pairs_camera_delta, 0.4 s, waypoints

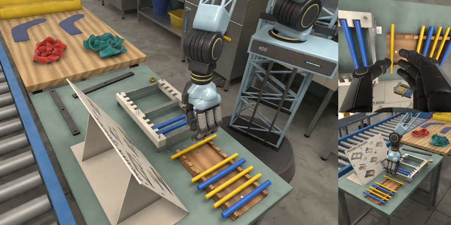R 94 53 809, 2 83 56, 57 45 -69, 16, tips 0 -21 175, 30 19 178, 0 19 178, -30 19 178. Base. Camera 1415, 5 -77 -63

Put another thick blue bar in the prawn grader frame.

position x=+69 y=+81 z=-67 rotation rx=+3.0 ry=-1.6 rz=+2.2 grip=+1 thumb thumb_x=+0 thumb_y=+0 thumb_z=+0 index index_x=+0 index_y=+0 index_z=+0 middle middle_x=+0 middle_y=+0 middle_z=+0 ring ring_x=+0 ring_y=+0 ring_z=+0 | base forward=+0 left=+0 turn_left=+0.0
